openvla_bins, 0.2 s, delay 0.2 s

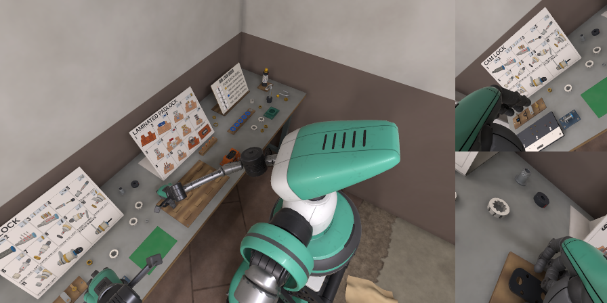R -286 241 1253, 1 63 78, -75 -51 42, 25, tips 16 19 107, 16 75 108, 6 43 74, -10 40 66, -21 39 60. L -274 355 675, 0 64 77, 82 44 -37, 96, tips 15 12 123, 21 -106 124, 4 -106 125, -13 -107 122, -28 -104 102. Base. Camera 1127, 0 -64 -77

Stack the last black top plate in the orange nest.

128 128 128 128 128 128 47 129 130 128 129 126 128 128 128 128 128 128 128 128 128 128 128 128 128 128 128 128 255 128 128 128 128 128 128 128 128 128 128 128 128 128 128 128 128 128 128
